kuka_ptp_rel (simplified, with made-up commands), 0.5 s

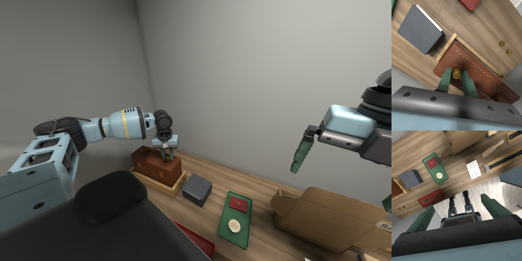R joints 125 20 -81 98 -63 102 -96, 361 -44 468, 0 0 -100, 0 -100 0, 110. L joints 90 79 -84 104 87 -86 -117, 394 470 208, 0 0 -100, -62 79 0, 26. Torso joints 509. Base. Camera 95 56 658, 67 53 -51, 62 -78 0

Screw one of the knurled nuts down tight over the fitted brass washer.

L: PTP_REL {A1 -2.78, A2 0.03, A3 3.55, A4 -0.08, A5 -0.05, A6 -0.92, A7 61.04}
